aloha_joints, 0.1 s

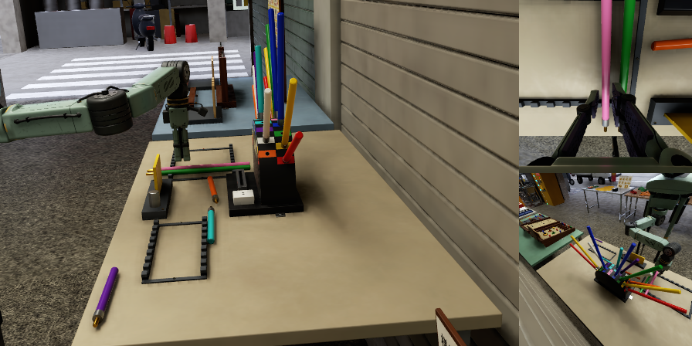R joints 23 94 -83 94 -85 97 72, 716 221 864, 0 -1 -100, -1 -100 1, 22. Torso joints 619. Base. Camera 807 -1559 1351, 7 95 -30, 99 -9 -4
[0.397, 1.645, -1.457, 1.640, -1.492, 1.684, 1.263, 0.18, 0.619, 0.000, 0.000, 0.000]

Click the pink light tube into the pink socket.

[0.400, 1.636, -1.466, 1.647, -1.504, 1.673, 1.268, 0.18, 0.619, 0.000, 0.000, 0.000]
